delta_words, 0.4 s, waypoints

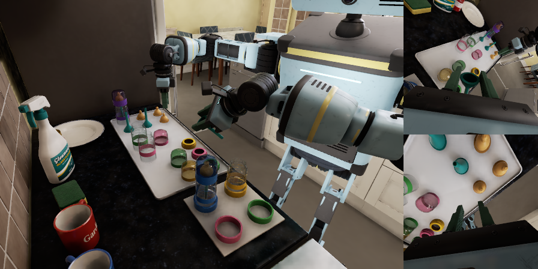R -152 408 935, 0 100 0, -3 0 100, 34. L -3 309 592, -61 61 51, 31 -41 86, 41. Base. Camera 516, 0 52 86, 100 -1 0

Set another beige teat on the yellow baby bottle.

R left 17 down 32 away 34 cw 5 L down 2 tipnear 18 cw 19 tipleft 16 close 3
